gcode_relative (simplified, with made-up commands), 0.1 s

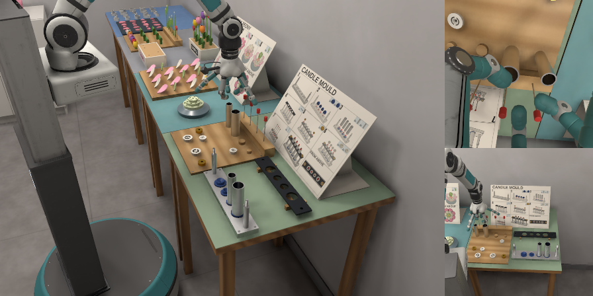R 534 -165 162, 0 0 -100, 86 52 0, 34, tips 0 -25 133, 112 -37 129, 15 21 133, -15 20 132, -113 -37 129. Camera -177 -1219 799, 45 69 -56, 84 -54 0

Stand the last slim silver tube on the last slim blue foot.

G91 G1 X7.7 Y11.8 Z-13.5 A0.0 B0.0 C0.9 S34.5
